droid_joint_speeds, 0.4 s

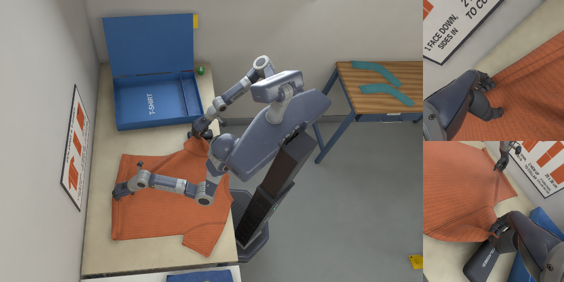R joints 26 77 -126 91 80 -19 -8, 402 5 869, 0 0 -100, 23 97 0, 0, tips 17 46 121, 22 62 125, 4 60 125, -12 57 122, -27 59 109. L joints 77 15 -40 80 3 -57 13, 408 524 820, -2 -2 -100, -67 -74 3, 53, tips 15 -13 125, 21 -81 125, 4 -81 126, -12 -81 122, -28 -83 109. Torso joints 677. Base. Camera -293 788 2462, 33 -43 -84, -68 -72 10

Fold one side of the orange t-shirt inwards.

[0.00, 0.00, 0.00, 0.00, 0.00, 0.00, 0.00, 1.00, 0.000, 0.000, 0.000, 0.000, 0.000, 0.000, 0.000, 0.000, 0.000, 0.000, 0.000, 0.000, 0.000, 0.000, 0.000, 0.08, -0.21, 0.02, 0.20, -0.09, -0.03, -0.09, 0.44, 0.000, 0.000, 0.000, 0.000, 0.000, 0.000, 0.000, 0.000, -0.004, 0.000, 0.000, 0.000, 0.000, 0.000, 0.000, 0.000, 0.000, 0.000, 0.000]
